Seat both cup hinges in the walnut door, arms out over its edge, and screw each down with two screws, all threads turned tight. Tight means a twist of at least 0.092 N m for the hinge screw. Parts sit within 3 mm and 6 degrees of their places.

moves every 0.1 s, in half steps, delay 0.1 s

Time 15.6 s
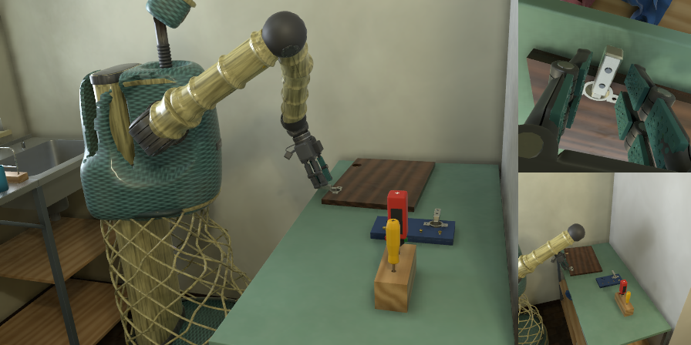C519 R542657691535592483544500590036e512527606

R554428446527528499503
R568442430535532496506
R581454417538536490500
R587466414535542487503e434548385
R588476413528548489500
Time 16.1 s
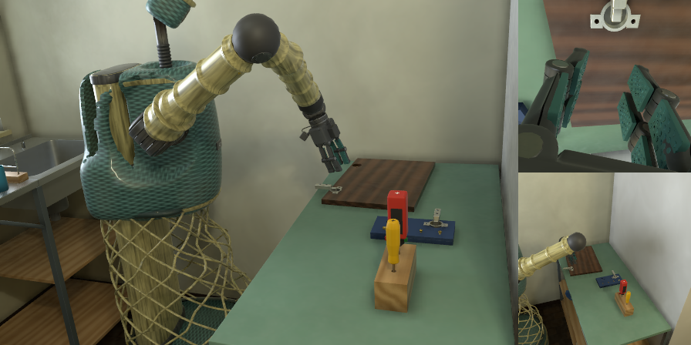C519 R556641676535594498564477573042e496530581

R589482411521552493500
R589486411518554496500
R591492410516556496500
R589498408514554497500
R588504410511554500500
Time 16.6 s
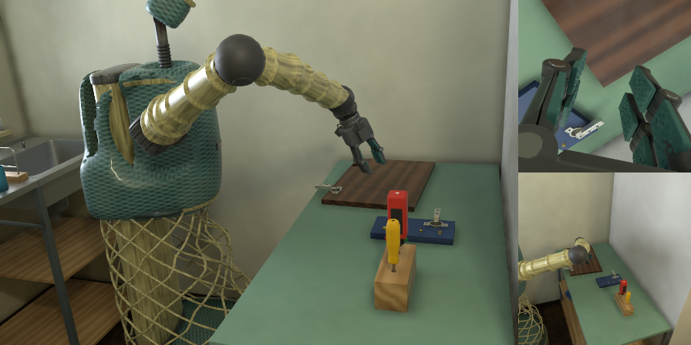C519 R583637649541591498589461524045e487540565

R587508411500554514500
R581512414487552530500
R577518421476548541500e593508585
R571522427469544548500
R564532431470540547500
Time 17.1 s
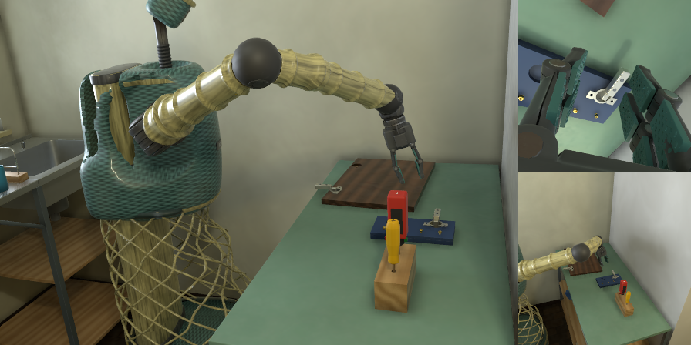C519 R603639628519596480596478484045e500542575

R560542438473534538500
R543546458480520523500
R524540479489508508500
R507522493
R501508501
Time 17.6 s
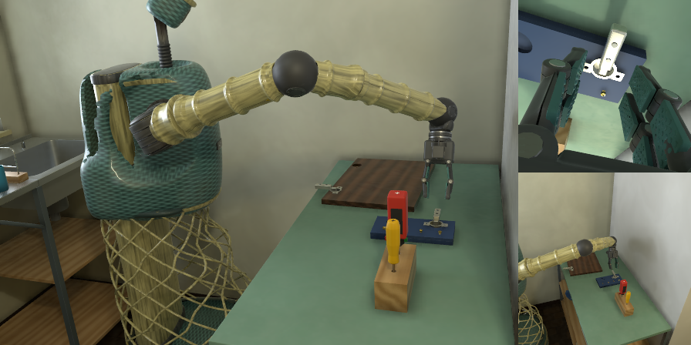C519 R616649613484591463592500462045e520554595

hold
hold
R499524501500500500489
R499546501
R500552503
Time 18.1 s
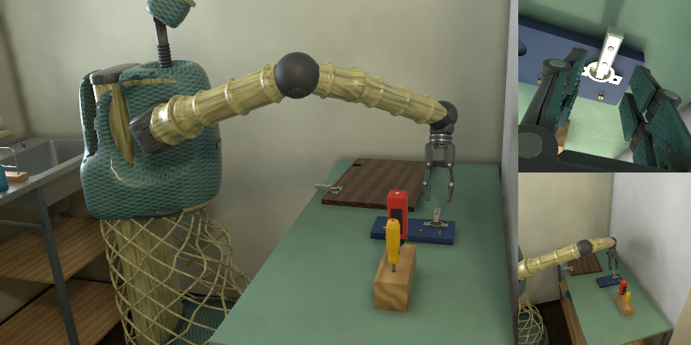C519 R616654613484591462593500462034e522557596

R500538503
R499524501
R499516501
R500512500
R500508500
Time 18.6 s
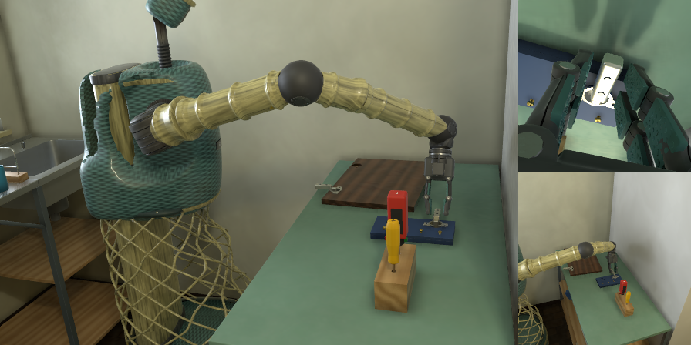C519 R616662613484591462593500462034e523560596

hold
hold
R499498501499500501466
hold
R501500501500500500500
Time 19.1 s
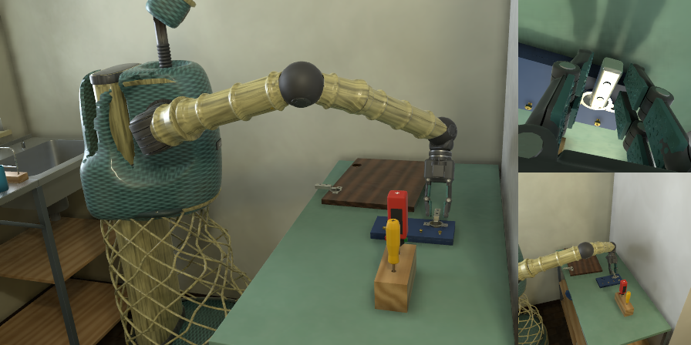C519 R616663613484591461593500462034e523561597

hold
hold
hold
hold
hold
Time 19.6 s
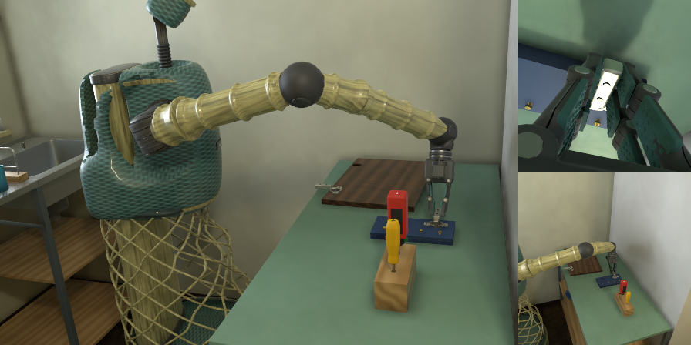C519 R616663613484591462593500462016e524561597

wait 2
R500484500
R499468501
R496452510501496501500
R491444523503490500500
R481436549503484500500
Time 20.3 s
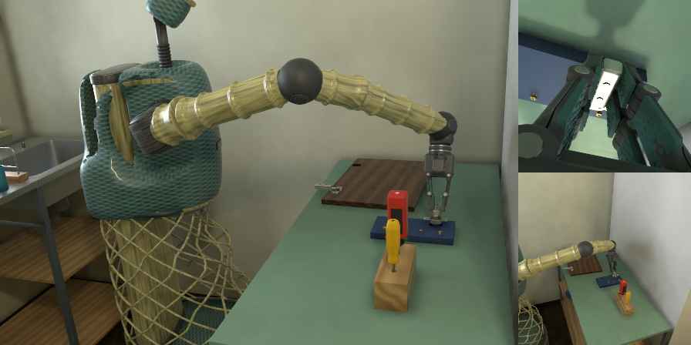C519 R616656615485591462593501464016e521555596

R470436578506478500500
R463444599507474501500
R460456607507470501500
R459468614507466501500e491472511
R457474616507462501500e496478513
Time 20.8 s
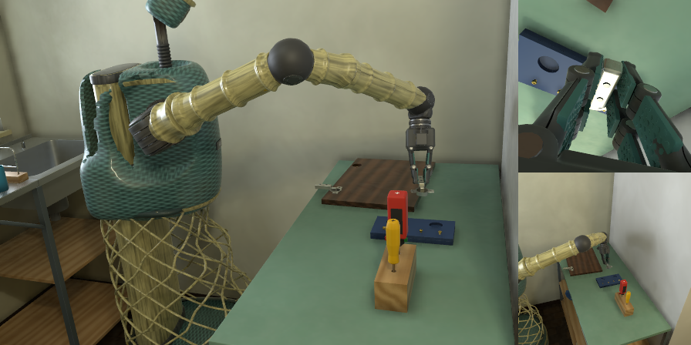C519 R608643635493593464599501484016e517545597

R457480616507460501500e499478518
R459484617508460500500
R457490619506458500500
R456492617504456499500
R454496619503454497500
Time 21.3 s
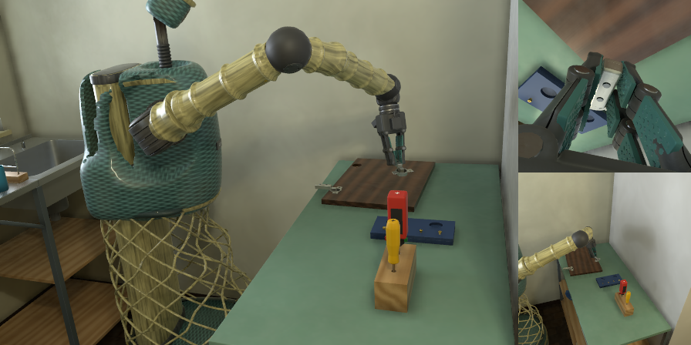C519 R595638669507595469597501525016e518537605

R456498617503456497500
R457502619500456497500
R457506616499456496500
R456508617499458496500e520498559
R456510617499460496500e522500565
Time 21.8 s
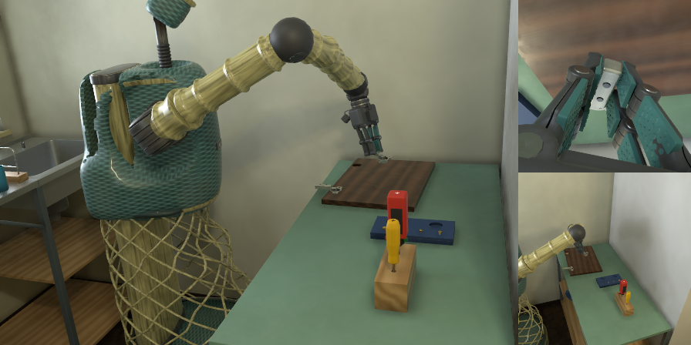C519 R584638700522594475578498562016e522534620

R457516616496462496500e524500575
R456522614494464494500
R457528613496468496500
R459536609496470496500
R463546596496476496500
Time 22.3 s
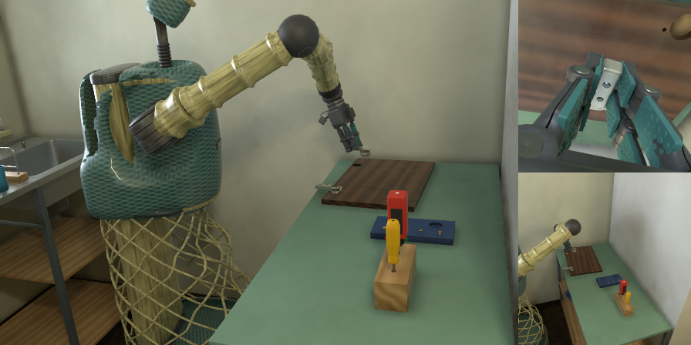C519 R573643728532592479556499583016e526534637

R470554581496482496500
R480552551499490499500
R490542524
R497522506
hold
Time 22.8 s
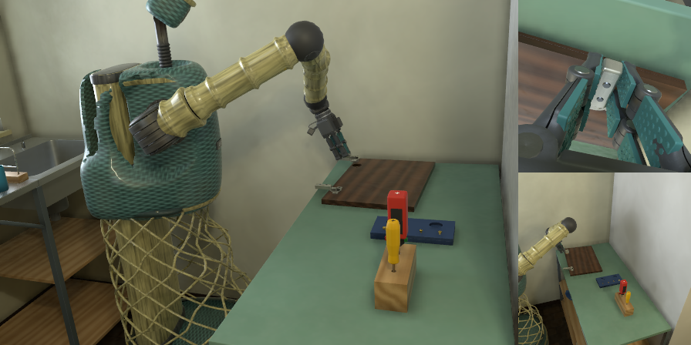C519 R567657746537591481544501590016e531541656

hold
hold
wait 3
R500500497
hold
hold
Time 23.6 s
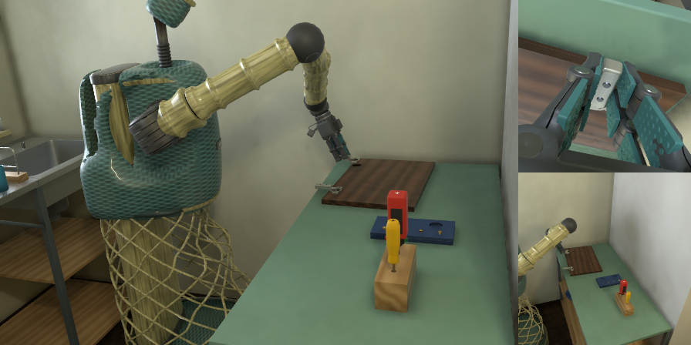C519 R567657746537591482544500590016e531541656

hold
R506502511
R510504521499498499500
R510506524
R508506520
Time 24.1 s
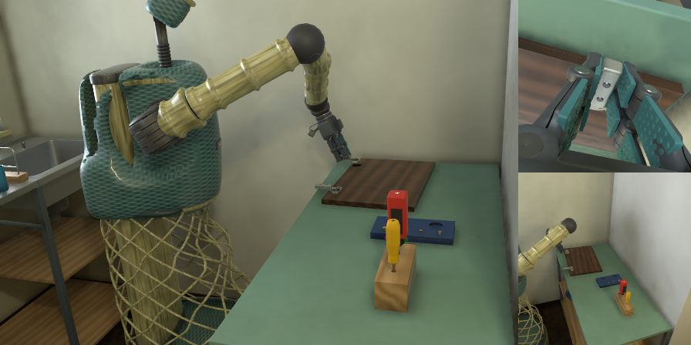C519 R568658748537591481543501590016e532543659

R508506517
R506506514
R504504510
R504504507
R501508504
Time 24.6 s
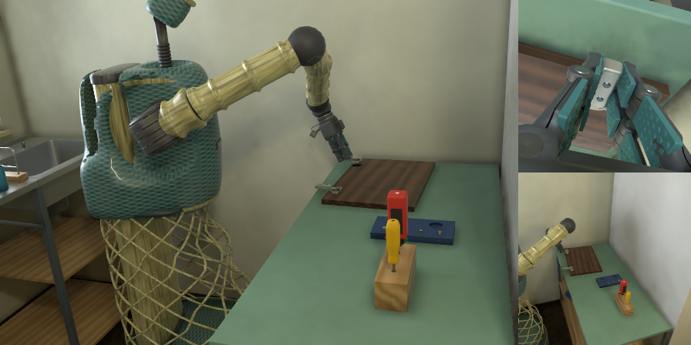C519 R570659752537591481543501590016e533545662

R499512501
R499512501
R500512500
R500512500
R500512500
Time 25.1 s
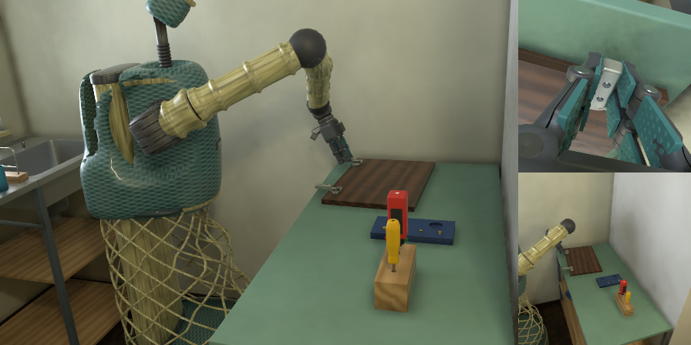C519 R570662752538591481543501590016e533546663

R500510500
R500506500
R499504501
hold
hold
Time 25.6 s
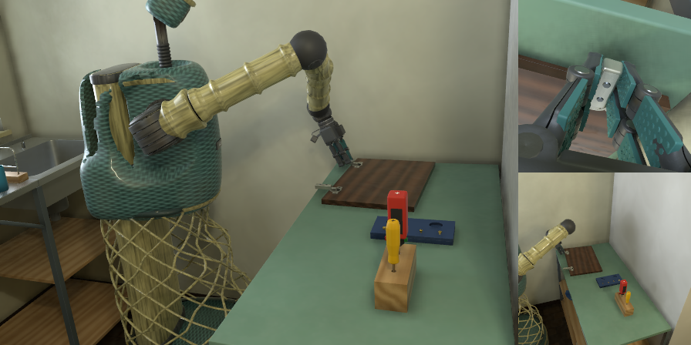C519 R570665752538591481543501590016e534547664

R500500500501500501519
hold
R500496500
R500492500
R500474500
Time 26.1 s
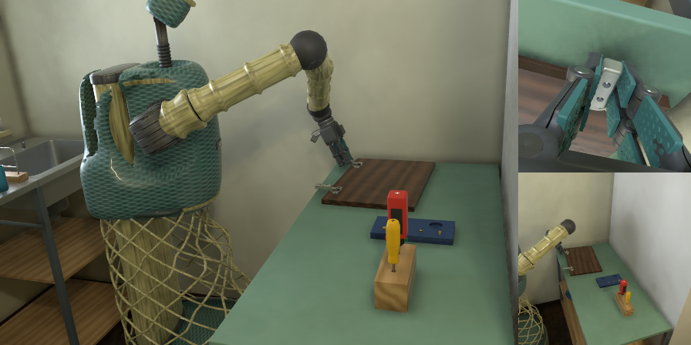C519 R570664752537591482544500590016e534547663

R500454497500498500500
R504436479500488503500
R511428455499478507500
R523430424501468507500
R526444401506458506500
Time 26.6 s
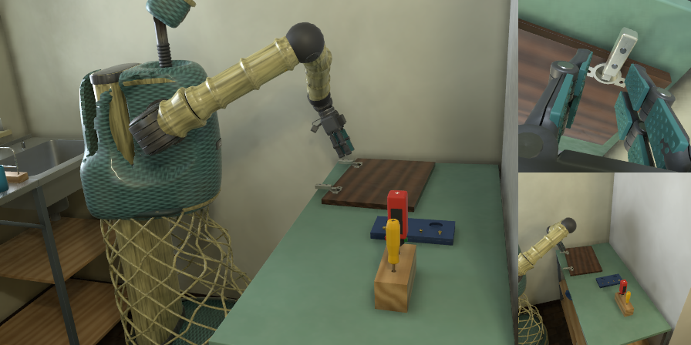C519 R572649746537592485533502594036e530539647

R530456388507452501497
R530464386506448500500
R530472386500446497496
R531478384496444493495
R533482383487442490500e448516377
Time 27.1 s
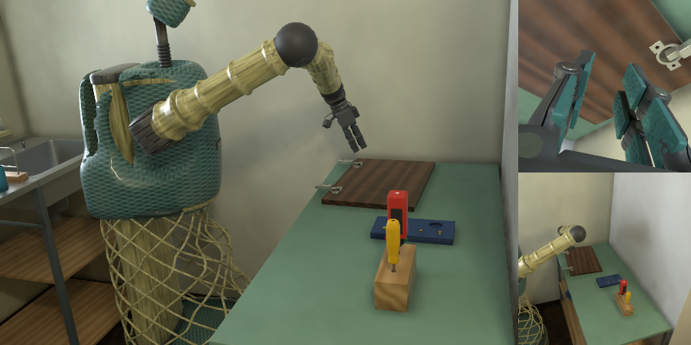C519 R580639716538592506486499599028e519539606

R531486381479440490497
R531490381470440490500
R530490383466440491500
R530492383463440491500
R530494383462440493500
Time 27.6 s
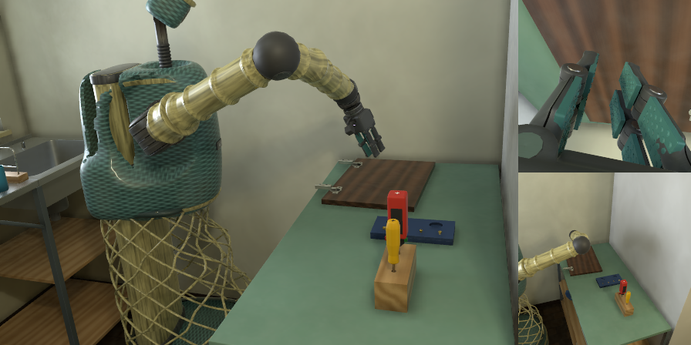C519 R587636687541591508441520579024e508540586

R530498383462438496500
R531498384460438497500e461512449
R530500383462440498500
R531504381460440500500
R531506381462442504500
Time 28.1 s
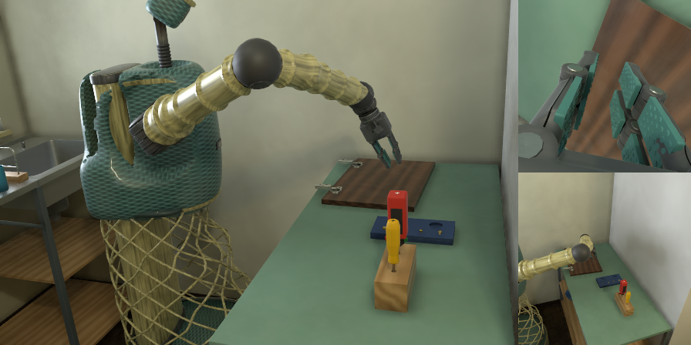C519 R596636652542591500411542518024e494543569

R530508383463444508500
R529510381465444515500
R529514381467446521500
R530518383472450525500
R529522384477452528500
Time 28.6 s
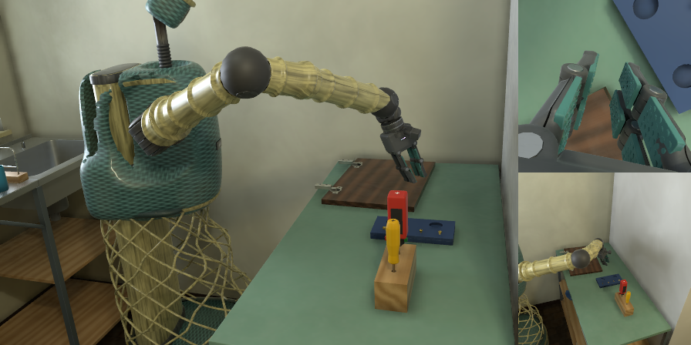C519 R603638623534594492411529465024e490546564

R529528384483454528500
R527536388489460525500
R526544401491466520500
R521550417494474514500
R513548448496484507500
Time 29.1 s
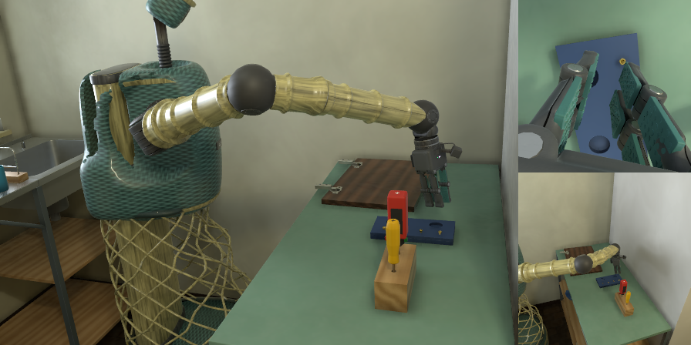C519 R611647593515598489429503430024e494556562

R507540476
R503522494
hold
hold
hold
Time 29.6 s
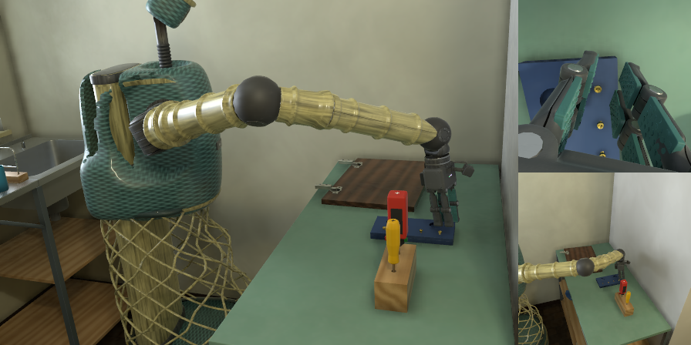C519 R613655585512599489434500425024e496562561

hold
R500498503
hold
R500498503
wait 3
R500516503500500500495
R500530503
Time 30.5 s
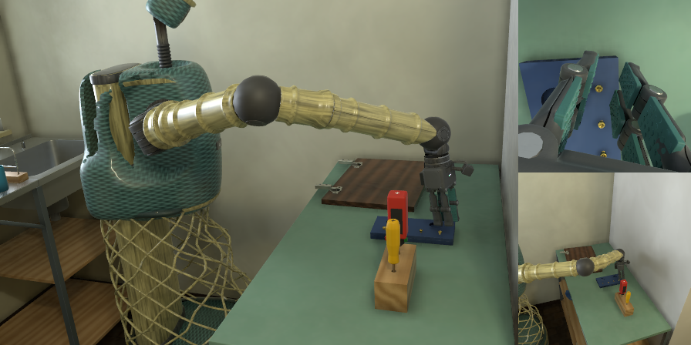C519 R613655586513599489434500425024e496562562

R500534500
R500524500
R499514501
R499506501
R499504501
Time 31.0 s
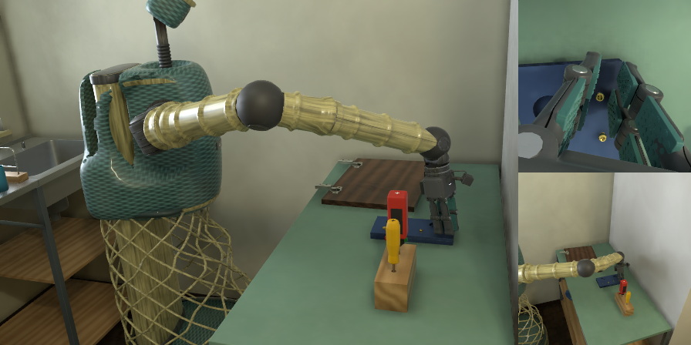C519 R613662586512599489434500425019e497565562

hold
hold
R500500500500500500489
hold
hold
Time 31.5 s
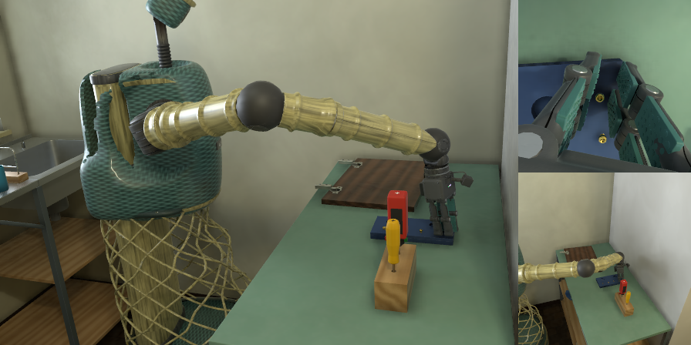C519 R613663586512599489434500425017e497565562

R500498503499500499497
hold
hold
R500498500
hold
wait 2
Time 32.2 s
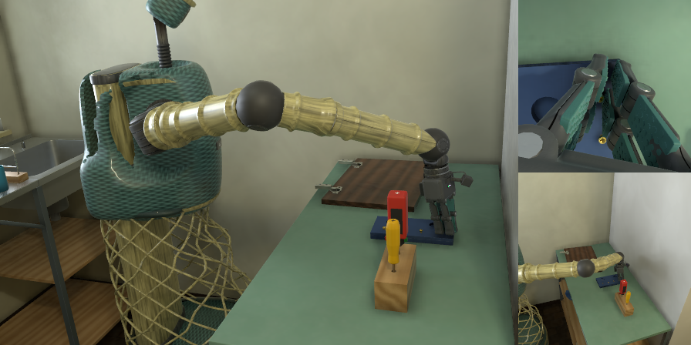C519 R613663586513598488434500425008e497564562

R500488500
R500474503
R494458511500502497500
R484448524500502494500
R467444549500504486500
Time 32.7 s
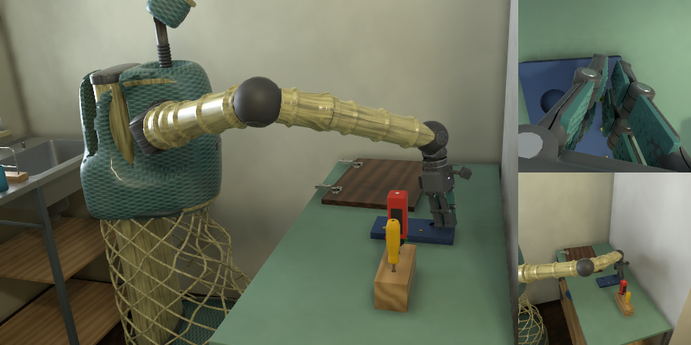C519 R612655588515598488433501426008e494560561

R452442576500504475500e444458472
R440452596502504467500e436462467
R435462604506504466500
R432476610509506475500
R432482610511506486500
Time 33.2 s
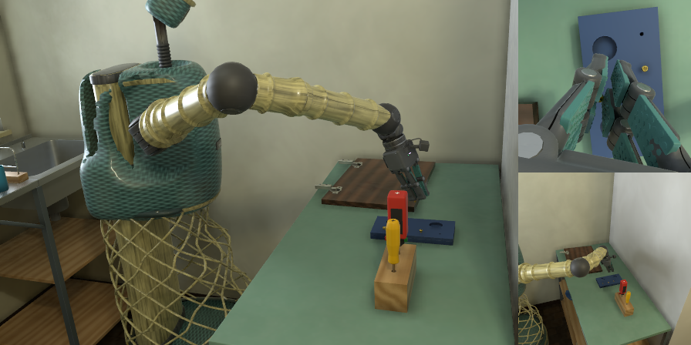C519 R596644612540591489432521429008e481550554

R432488610513506496500
R429494610511506500500
R429500610511506503500e516490516
R430504611511508506500
R429510610508508511500
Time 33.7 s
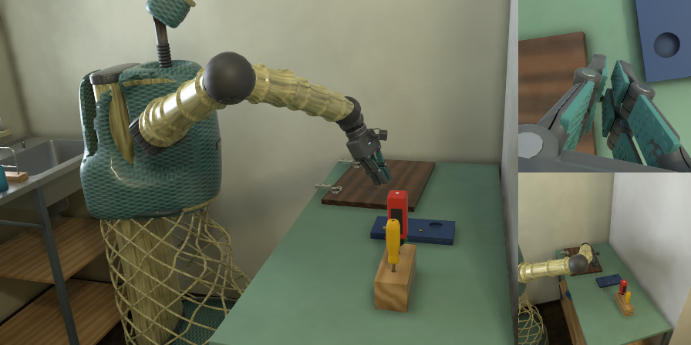C519 R577642641541591496428529436008e483546558

R429514610504508521500
R429522607497510531500
R430530606490510538500
R436542597489508534500e589492598
R443550585490506527500e580508587
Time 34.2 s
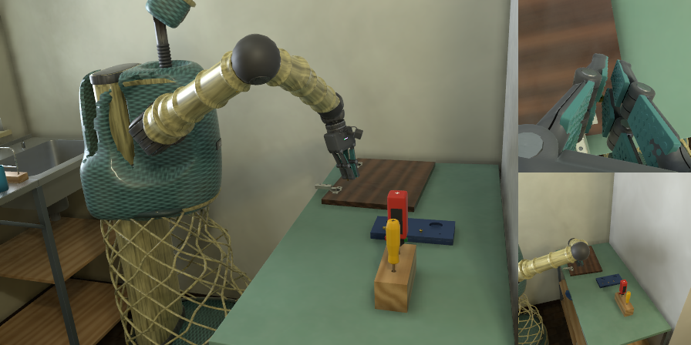C519 R560648667520598490419510442008e497539574

R462550555493504516500e558516561
R483542528
R493526510500500503500
hold
hold
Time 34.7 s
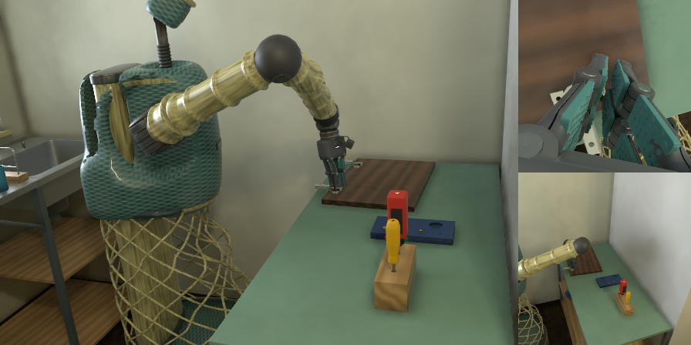C519 R553658677510598485417500444008e510542588

hold
R503508503
R503514503
R501514501
R501510501
R500508503
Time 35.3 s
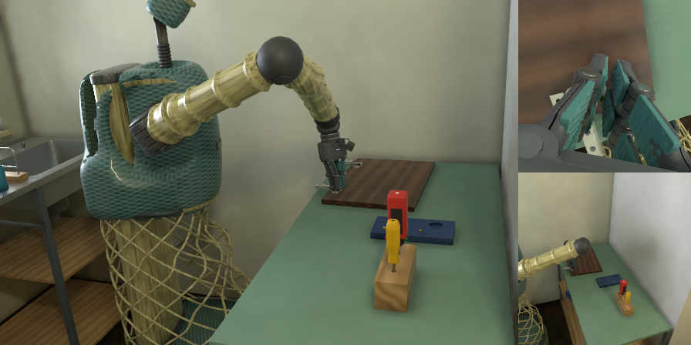C519 R553660677510598486417500444008e511544588

R499506501
R500506500
R500504500
R500504500
R500506500
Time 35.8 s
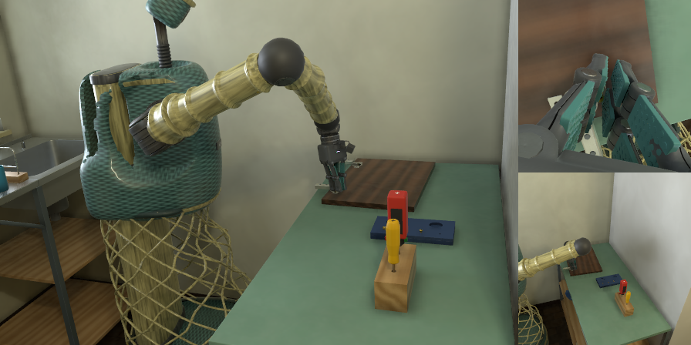C519 R553662677510599486417500444008e512544589

hold
hold
R500500500
R500494500
R500490500
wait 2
R501504501
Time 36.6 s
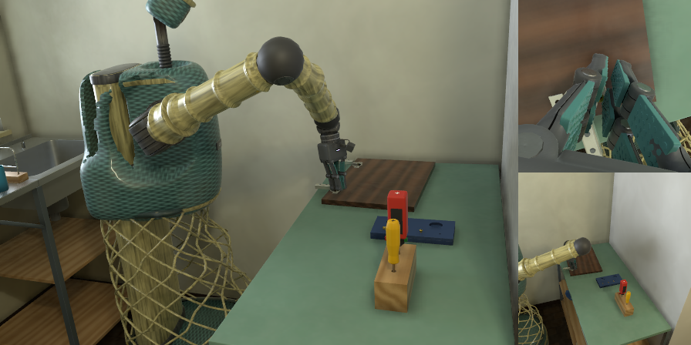C519 R553660677510598486417500444008e511544588

R501506501
R499506501
R499504501
R500506500
R500506500
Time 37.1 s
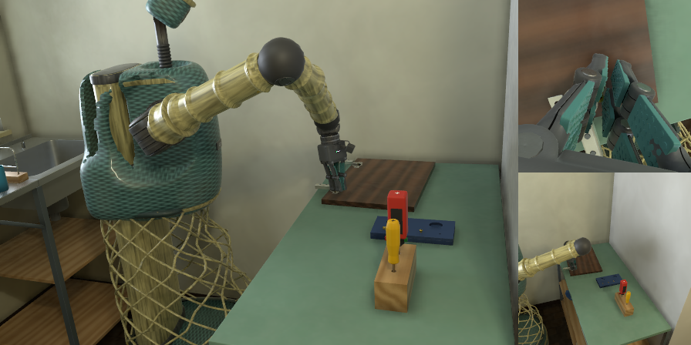C519 R553662677510598486417500444008e512544589

hold
R500508500
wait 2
R500500500
R500492500
R500490500500500500500
hold
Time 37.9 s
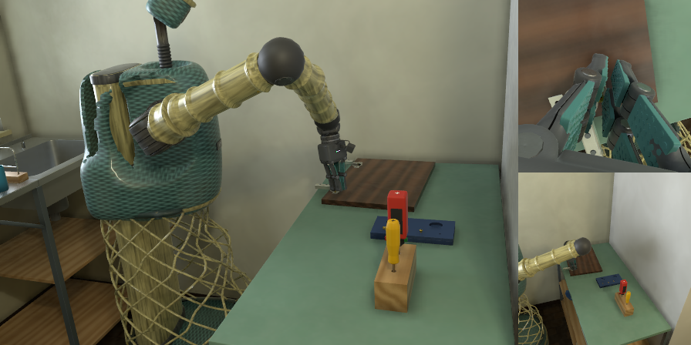C519 R553661677510599486417500444008e511544588

R500500500
R500504500
R500504500
R499504501
R499506501
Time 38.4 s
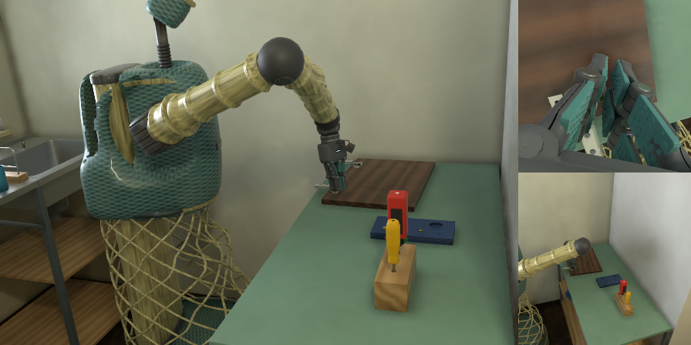C519 R553661677510599486417500444008e511544588

R500506500
R500504500
R500506500
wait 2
R500500500
R500492500
R500490500
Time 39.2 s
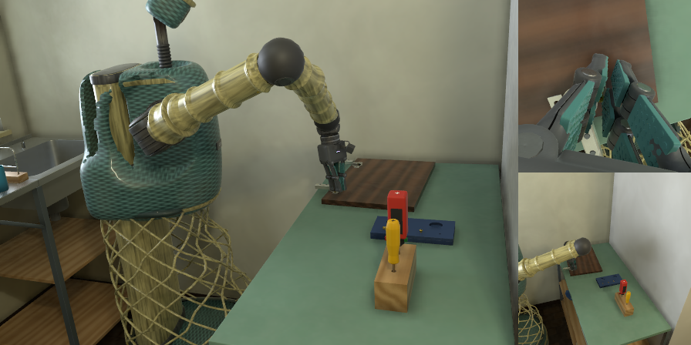C519 R553661677509599486417500444008e511544588

R500492500501500501500
R501500501
R501504501
R499506501
R499504501
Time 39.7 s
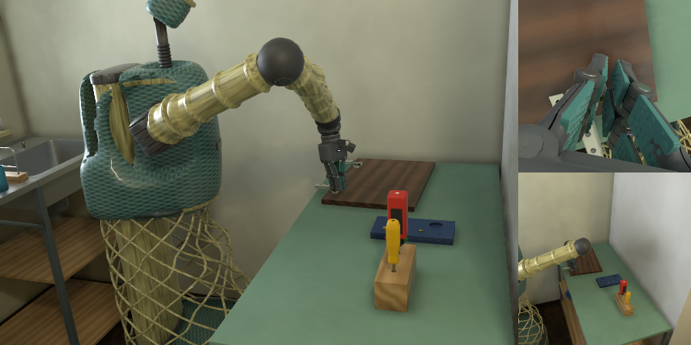C519 R553661677509599487417500444008e511544588

R500504500
R500506500
R500506500
R500506500
hold
hold
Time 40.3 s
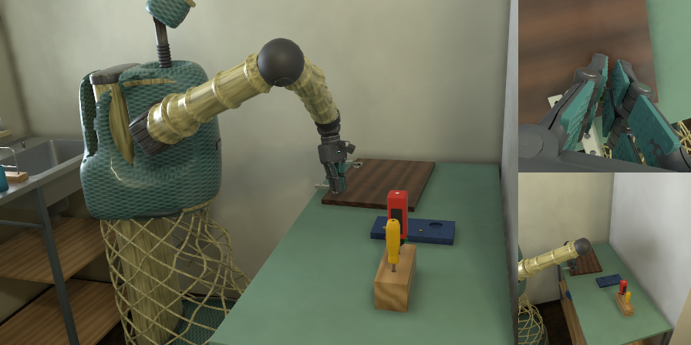C519 R553662677509599487417500444008e512545588

R500502500
R500498500
R500496500
R499496499
R499500499
hold
R500504500
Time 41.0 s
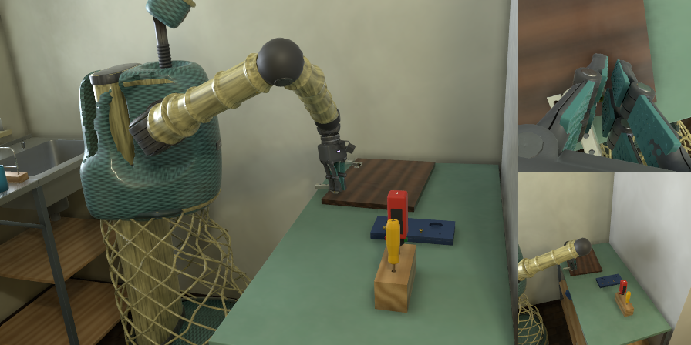C519 R553662677509599487417500444008e511544588

R500504500
R500504500
R499504501
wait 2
R499502501500500500508
hold
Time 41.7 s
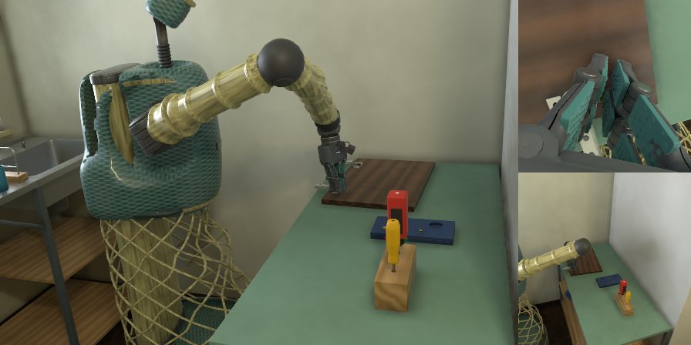C519 R553662677509599487417500444008e511545588

hold
hold
R500498500
R501496501
R501484501
